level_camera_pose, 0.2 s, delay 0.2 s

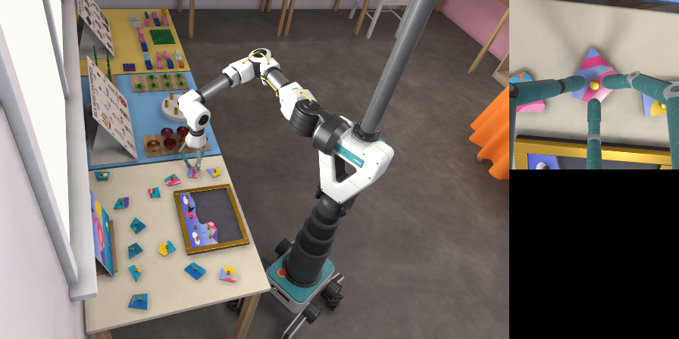R -61 1289 1204, 0 100 0, 99 0 -11, 22, tips 0 -17 199, 15 9 200, -15 9 200. Base. Camera 1328, 11 72 69, 99 -16 0
R485822551500600500599500489022t500500500i500500500m500500500 B500500500

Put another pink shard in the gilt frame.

R485825551500600500599500489021m500499500
